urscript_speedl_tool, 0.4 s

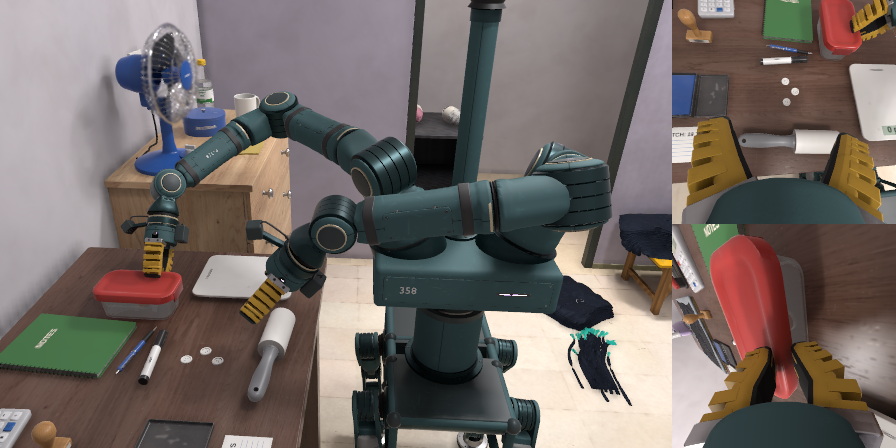R -385 627 966, -5 75 -66, 5 66 75, 16. L -121 514 724, -62 77 15, 23 0 97, 80. Camera 691, 0 46 89, 100 -1 0

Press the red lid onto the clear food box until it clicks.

speedl(in_tool([0.000, -0.008, -0.012, -0.52, 0.00, 0.01]), a=5) # right
rq_move(238) # right
speedl(in_tool([0.000, 0.000, 0.000, 0.00, 0.00, 0.00]), a=5) # left
rq_move(21) # left
